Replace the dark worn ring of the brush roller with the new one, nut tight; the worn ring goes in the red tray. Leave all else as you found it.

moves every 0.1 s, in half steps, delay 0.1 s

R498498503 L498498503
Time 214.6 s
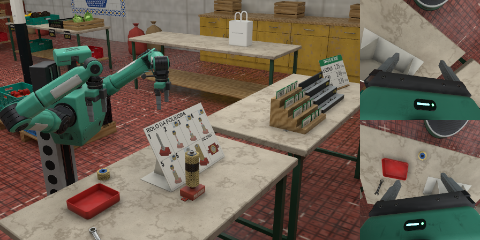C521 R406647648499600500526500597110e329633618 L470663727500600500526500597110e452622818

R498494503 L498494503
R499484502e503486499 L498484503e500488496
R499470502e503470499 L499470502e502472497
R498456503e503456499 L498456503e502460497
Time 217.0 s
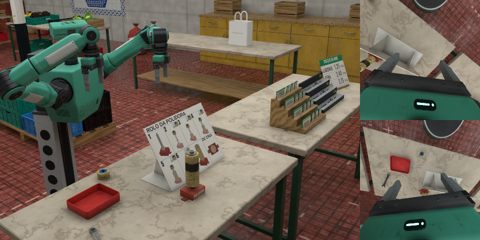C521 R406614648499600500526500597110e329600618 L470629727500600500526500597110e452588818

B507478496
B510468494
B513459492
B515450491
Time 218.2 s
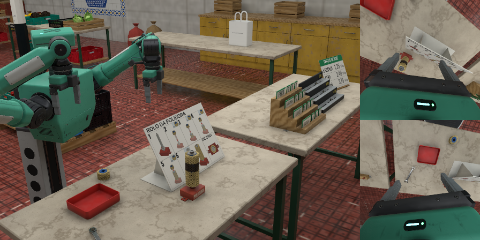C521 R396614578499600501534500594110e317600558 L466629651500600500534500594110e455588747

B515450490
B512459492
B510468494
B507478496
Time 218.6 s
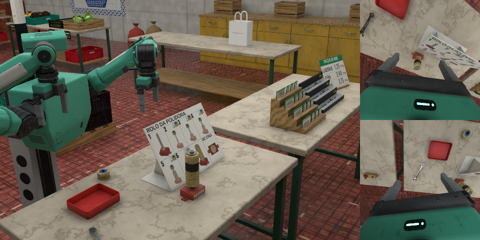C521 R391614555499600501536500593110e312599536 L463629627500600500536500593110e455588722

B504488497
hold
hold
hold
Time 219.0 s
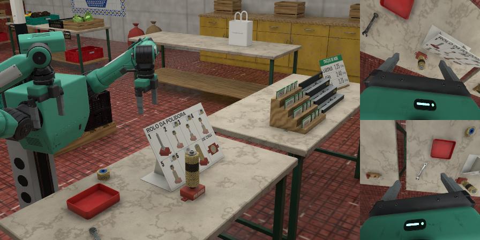C521 R390614551499600500537500593110e310599530 L463629622500600500537500593110e455588714

hold
hold
hold
hold
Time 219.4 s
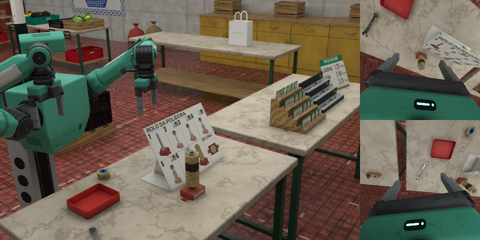C521 R390614551499600500537500593110e310600530 L463629622500600500537500593110e455588714

hold
hold
hold
E503502
E520511
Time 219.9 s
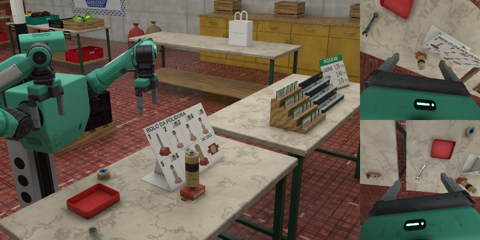C521 R390614551499600500537500593110e310600530 L463629622500600500537500593110e455588714

E551527
E585546
E611560
E622566
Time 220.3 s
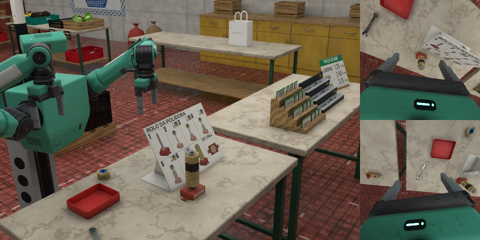C521 R390614551499600500537500593110e310600530 L463629622500600500537500593110e455588714

E614562
E588548
E553529
hold
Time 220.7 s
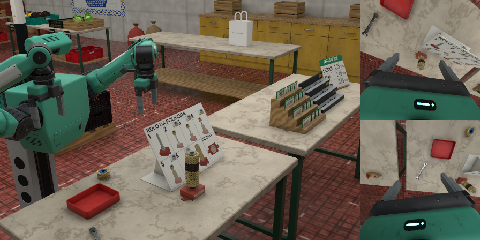C521 R390614551499600500537500593110e310600530 L463629622500600500537500593110e455588714

hold
hold
hold
hold
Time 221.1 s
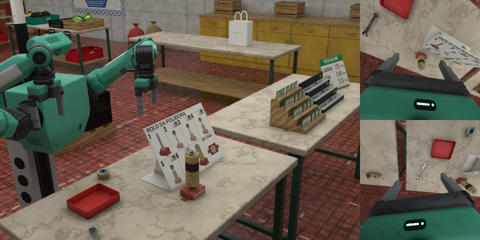C521 R390614551499600500537500593110e310600530 L463629622500600500537500593110e455588714

hold
L516512501500504500460
L535528499500508500460
L557548495500510500460
L574560492500514500460
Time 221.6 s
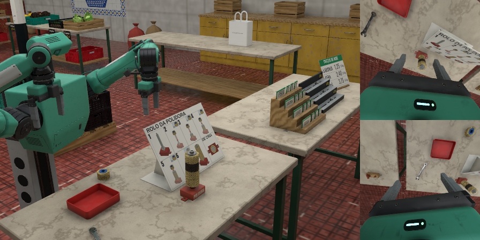C521 R390614551499600500537500593110e310600530 L468633622500600500540500591069e456590713

L582566491500516500471
L583568490499518498500
L583568490499518498500
L583568492499516498500
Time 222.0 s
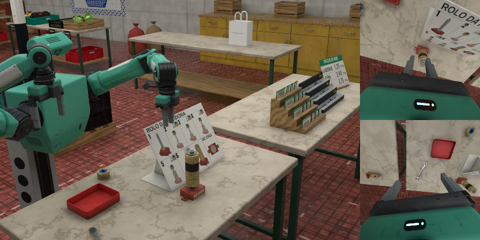C521 R390614551499600500537500593110e310600530 L485647619500600500551500586030e460600709

L583566492499516498500
L575560491499516498500
L559546494499512498500
L540530497499508498500
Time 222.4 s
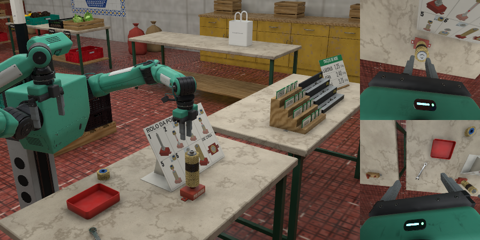C521 R390614551499600500537500593110e310600530 L502661617499600500560500580030e462612701

L520514500
hold
hold
hold
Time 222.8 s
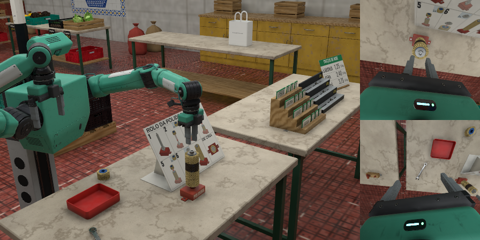C521 R390614551499600500537500593110e310600530 L506664616500600500562500578030e461615698

hold
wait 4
L496496506
hold
hold
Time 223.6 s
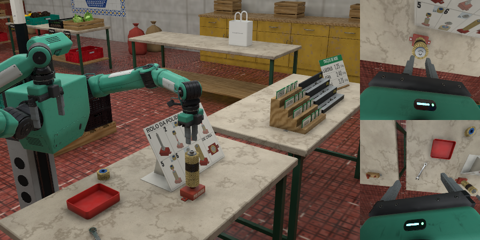C521 R390614551499600500537500593110e310600530 L506664616500600500562500578030e461615698

hold
L499518503500502500500e498506492
L500538504
L500544504
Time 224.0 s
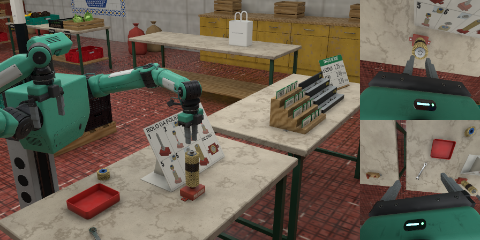C521 R390614551499600500537500593110e310600530 L506665616500600500563500578030e462615698

L500540504
L497532504
L497522504
L497510504
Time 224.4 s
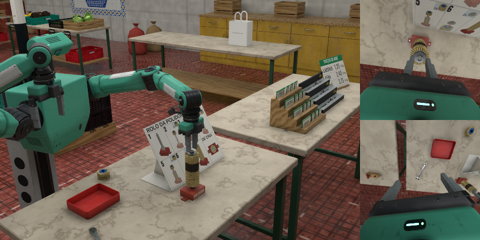C521 R390614551499600500537500593110e310600530 L506674616500600500563500578030e463619699

hold
hold
L499498503500500500470
hold
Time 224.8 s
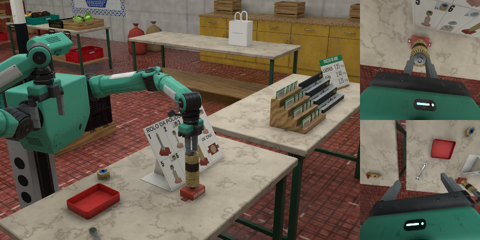C521 R390614551499600500537500593110e310600530 L506675617500600500563500578030e463620700

hold
hold
hold
L499498503500492500500
L499498503500480500500
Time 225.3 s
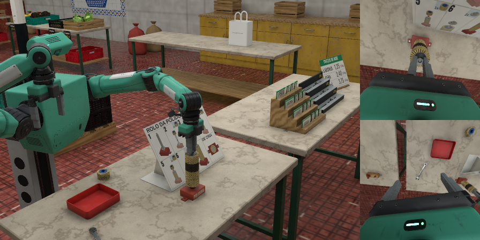C521 R390614551499600500537500593110e310600530 L506675616500600500563500578016e463620699

L499498503499462498500
L499498503499444498500
L500498504499420498500
L500498504499402498500
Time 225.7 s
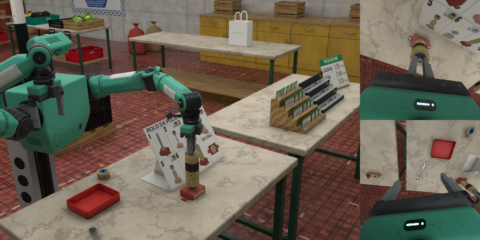C521 R390614551499600500537500593110e310600530 L506675616500600500535500594016e463619699

L500498504499394498500
L500498504499392498500e494490492
L500498504499390498500
L500498504499390498500
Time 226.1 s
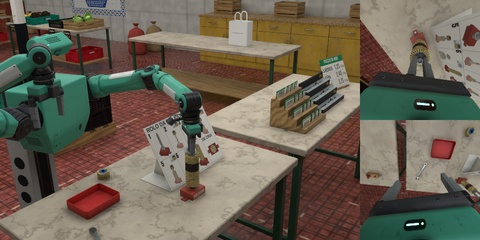C521 R390614551499600500537500593110e310600530 L506675616500600500460500592016e462618699

L498498505499392498500
L499498507499392498500
L499498507500392500500
L499498507500392500500
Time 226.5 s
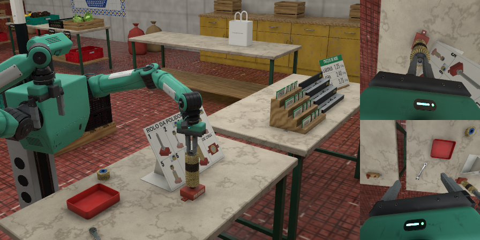C521 R390614551499600500537500593110e310600530 L506675616500600499407500537016e462616699

L499498507502392499500e491490486
L497496508502392499500
L496496506500392500500
L496496506500390500500
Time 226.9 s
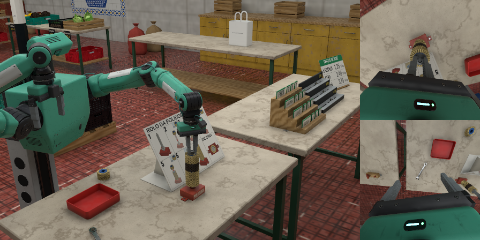C521 R390614551499600500537500593110e310599530 L506675616500600499408499460016e461613698

L496496506502390499500
L496496506500392500500
L496496506500392500500e490488487
L496496506500392500500
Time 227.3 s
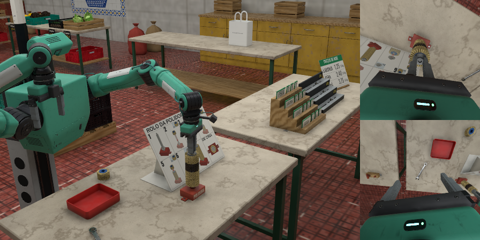C521 R390614551499600500537500593110e310600530 L506675616500600499455499411016e460611698

L495496504500392500500
L495496504500392500500
L495496504500392500500
L495496504500392500500e496500491
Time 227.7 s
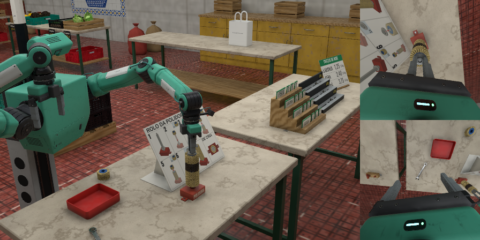C521 R390614551499600500537500593110e310600530 L506675616500600500540500409016e458608696

L495496504500392500500
L495496504500392500500e498504490
L496496502500392500500e500512496
L496496502500400500500
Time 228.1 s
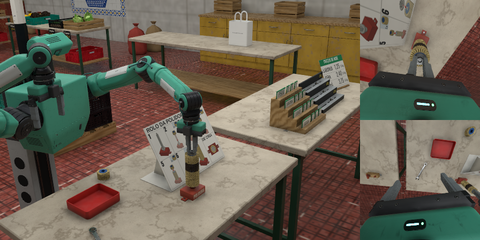C521 R390614551499600500537500593110e310600530 L506675617500600500593500464016e457607696

L496496502500436500500
L496496502500474500500
hold
hold
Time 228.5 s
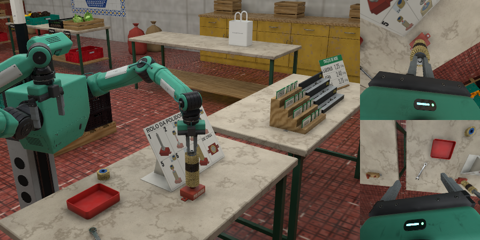C521 R390614551499600500537500593110e310600530 L506675617500600500600500502016e457607695

L497498504500504500511
L497498504500512500500
L497498504500536500500
L499500503500564500500
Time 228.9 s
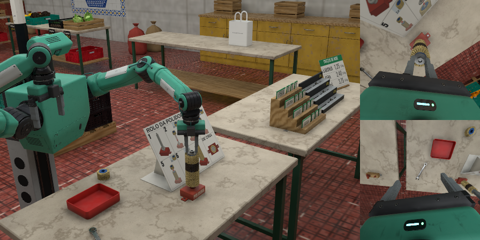C521 R390614551499600500537500593110e310600530 L506675616500600500600500496027e457607695

L500500504500594500500
L500498504500614500500
L498498505500622500500
L497498504500622500500
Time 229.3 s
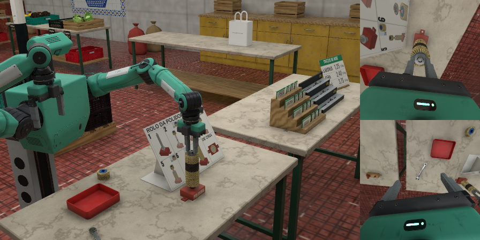C521 R390614551499600500537500593110e310600530 L506675617500600500573500432027e459609697

L499498503500622500500
L499500503500624500500
L499500503500624500500
L497498504500624500500
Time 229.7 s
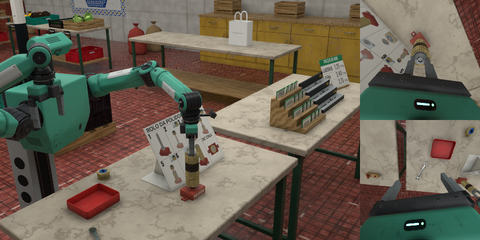C521 R390614551499600500537500593110e310600530 L506675616500600500493500400027e461613698

L497498504500622500500e502512495
L497498504500622500500
L499498503500624500500
L499498503500624500500
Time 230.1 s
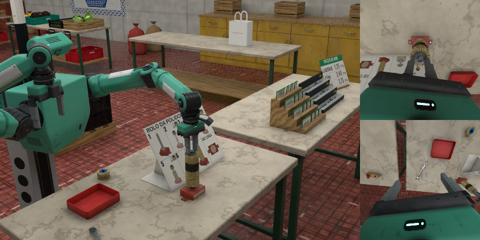C521 R390614551499600500537500593110e310600530 L506675617500600500418500443027e462615699

L499498503500624500500
L497498504501624502500
L497498504501624502500
L499498503500622500500
